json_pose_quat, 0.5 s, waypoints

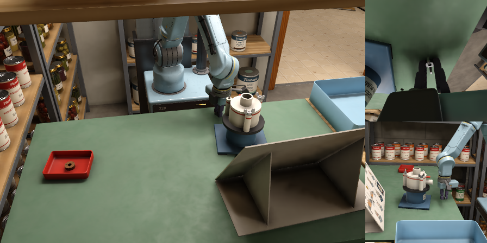R 452 136 14, -1 -1 -100, -96 -30 1, 14. Base. Camera 1390 -173 721, -78 14 -61, 17 98 1
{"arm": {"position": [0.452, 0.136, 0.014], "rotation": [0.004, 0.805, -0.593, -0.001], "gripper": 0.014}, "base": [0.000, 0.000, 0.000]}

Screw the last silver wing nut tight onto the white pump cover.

{"arm": {"position": [0.508, 0.134, 0.141], "rotation": [0.003, 0.876, -0.482, 0.000], "gripper": 0.001}}
